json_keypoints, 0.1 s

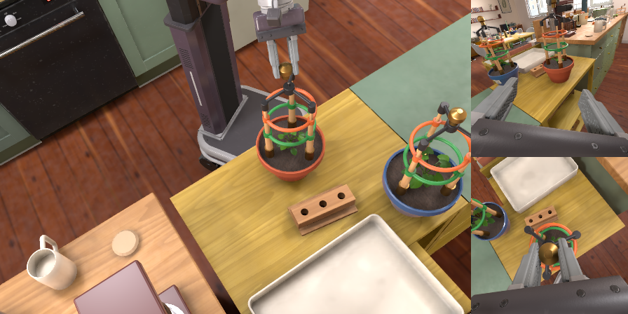R 355 -366 1173, 29 -39 -87, -81 -58 -2, 29. L 325 62 1042, 17 -97 -18, -94 -11 -32, 94. Base. Camera 623 -911 1876, -33 39 -86, 88 46 -12
{"right": {"points": [319.8, -319.9, 1278.1, 374.8, -352.1, 1173.6, 335.5, -380.5, 1172.8]}, "left": {"points": [304.7, 178.6, 1064.7, 271.7, 56.5, 1024.0, 378.9, 68.5, 1061.0]}, "base": [0.0, 0.0, 0.000]}

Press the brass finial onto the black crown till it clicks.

{"right": {"points": [324.2, -322.9, 1276.2, 375.6, -357.9, 1171.7, 343.8, -380.9, 1171.1]}, "left": {"points": [305.0, 178.3, 1064.6, 272.1, 56.2, 1023.8, 379.2, 68.2, 1060.9]}, "base": [-0.3, -0.1, 0.000]}
